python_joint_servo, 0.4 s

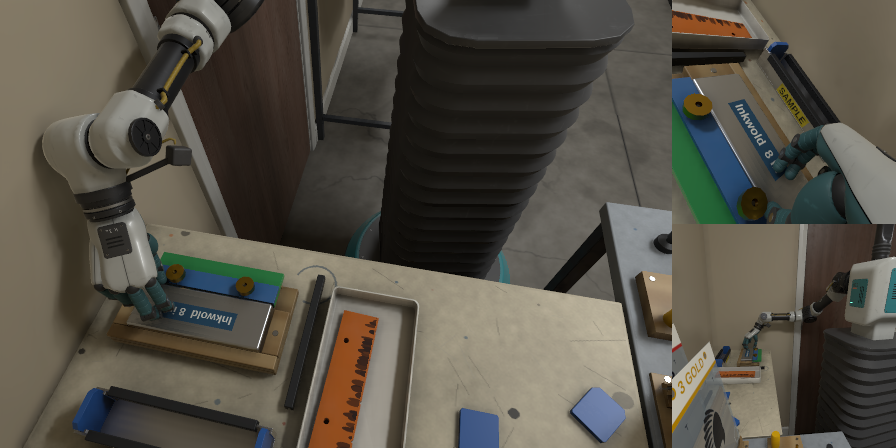R joints 6 53 79 72 -56 -33, 442 -535 52, 0 0 -100, 95 30 0, 31, tips 15 27 123, 24 73 125, 7 73 125, -10 40 66, -21 39 60. Torso joints 446. Base. Camera 707 -261 610, -57 -3 -82, -3 100 -2
arm.servo_j([0.099, 0.930, 1.371, 1.251, -0.979, -0.576])
arm.gripper.move(0.031)
arm.move_thumb(0.015, 0.027, 0.123)
arm.move_index(0.024, 0.073, 0.125)
arm.move_middle(0.007, 0.073, 0.125)
arm.move_ring(-0.010, 0.040, 0.066)
arm.move_little(-0.021, 0.039, 0.060)
torso.move(0.446)
base.move(0.000, 0.000, 0.000)

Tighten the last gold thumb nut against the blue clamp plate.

arm.servo_j([-0.086, 1.035, 1.515, 1.338, -0.870, -0.520])
arm.gripper.move(0.036)
arm.move_thumb(0.015, 0.021, 0.124)
arm.move_index(0.023, 0.073, 0.125)
